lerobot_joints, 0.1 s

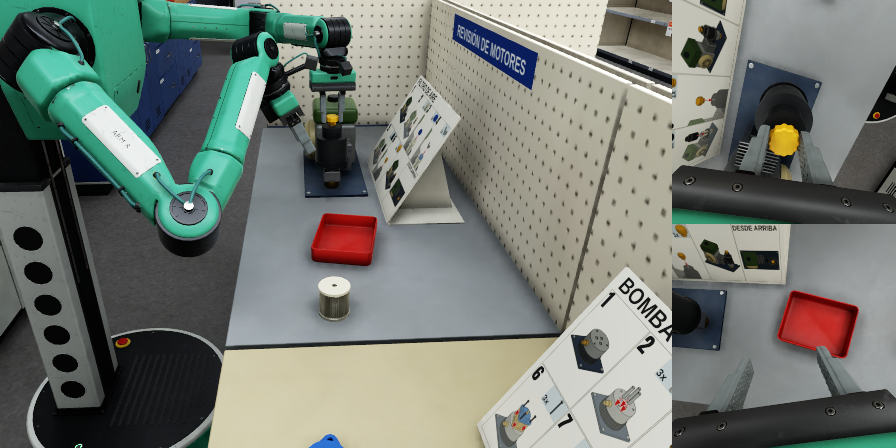R joints 47 31 -43 127 -135 109 49, 533 -134 229, 43 12 -89, 24 -97 -1, 72. L joints 82 31 -81 95 -97 95 -21, 608 120 204, -1 0 -100, -99 -11 1, 32. Torso joints 732. Base. Camera 526 -1236 614, 6 88 -47, 100 -7 1
{"right_j1.pos": 47.5, "right_j2.pos": 31.4, "right_j3.pos": -43.4, "right_j4.pos": 127.3, "right_j5.pos": -134.7, "right_j6.pos": 109.2, "right_j7.pos": 48.9, "right_grip.pos": 65, "left_j1.pos": 81.7, "left_j2.pos": 31.1, "left_j3.pos": -81.3, "left_j4.pos": 95.0, "left_j5.pos": -96.6, "left_j6.pos": 95.1, "left_j7.pos": -20.6, "left_grip.pos": 29, "t1.pos": 732.2, "forward.pos": 0.0, "left.pos": 0.0, "turn_left.pos": 0.0}

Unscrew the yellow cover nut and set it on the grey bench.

{"right_j1.pos": 47.4, "right_j2.pos": 31.5, "right_j3.pos": -43.5, "right_j4.pos": 127.3, "right_j5.pos": -134.7, "right_j6.pos": 109.2, "right_j7.pos": 48.9, "right_grip.pos": 65, "left_j1.pos": 81.1, "left_j2.pos": 30.7, "left_j3.pos": -80.2, "left_j4.pos": 94.8, "left_j5.pos": -97.2, "left_j6.pos": 96.1, "left_j7.pos": 7.3, "left_grip.pos": 21, "t1.pos": 732.3, "forward.pos": 0.0, "left.pos": 0.0, "turn_left.pos": 0.0}
